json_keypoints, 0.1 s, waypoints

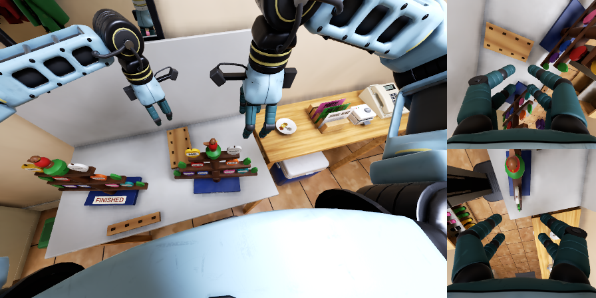R 330 -139 388, -1 1 -100, 98 -20 -2, 59, tips 19 -38 131, 19 37 132, -19 37 131, -19 -38 131. L 484 97 300, 0 0 -100, -93 -38 0, 19, tips 19 17 131, 19 -17 131, -19 -18 131, -19 17 131. Base. Head -14 60. Camera 119 -16 660, 48 -12 -87, -24 -97 0
{"right": {"points": [331.2, -140.0, 508.0, 290.8, -130.9, 388.6, 368.3, -147.0, 387.4], "thumb": [18.8, -38.1, 131.2], "index": [18.6, 37.3, 131.6], "middle": [-18.6, 37.5, 131.1], "ring": [-18.6, -37.8, 131.1]}, "left": {"points": [484.0, 97.1, 420.1, 465.9, 90.2, 300.1, 501.7, 104.7, 300.1], "thumb": [18.7, 17.3, 130.8], "index": [18.6, -17.5, 130.9], "middle": [-18.6, -17.7, 130.9], "ring": [-18.6, 17.4, 130.6]}, "base": [0.0, 0.0, 0.000], "head": [-0.243, 1.049]}

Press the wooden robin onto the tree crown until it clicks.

{"done": true}
